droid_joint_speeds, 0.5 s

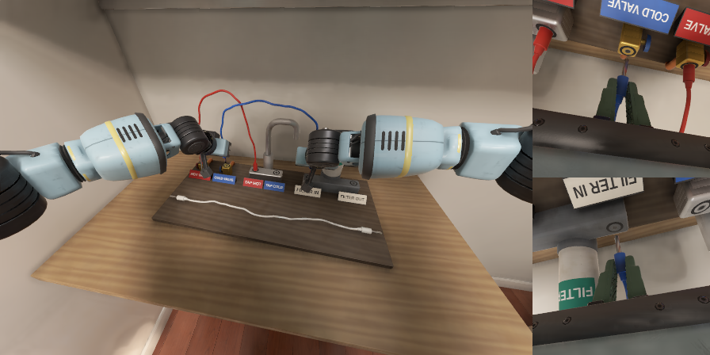R joints 126 31 -109 98 51 -72 92, 657 -181 126, 68 -18 -71, 25 97 0, 13. L joints 117 27 -97 76 61 -49 48, 735 123 126, 68 -19 -70, 26 97 -1, 14. Torso joints 417. Base. Head -3 41. Camera 192 -4 482, 75 -4 -66, -5 -100 0

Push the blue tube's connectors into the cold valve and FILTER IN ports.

[-0.07, 0.00, -0.01, -0.01, -0.07, 0.03, 0.04, 1.00, -0.07, -0.02, -0.01, -0.04, -0.06, 0.05, 0.02, 1.00, 0.000, 0.000, 0.000, 0.000, 0.00, 0.00]
